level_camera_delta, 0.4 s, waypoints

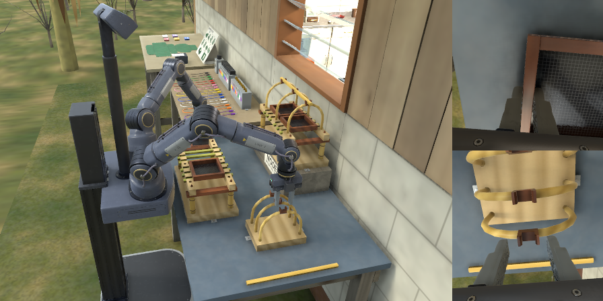R 228 883 1156, 0 100 -1, 97 0 24, 44. L -143 1068 2042, 0 100 0, 16 0 -99, 11. Base. Camera 1093, 1 50 87, 100 -1 0

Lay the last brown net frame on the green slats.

R500500500500500500500 L501377470500500500489 B500500500
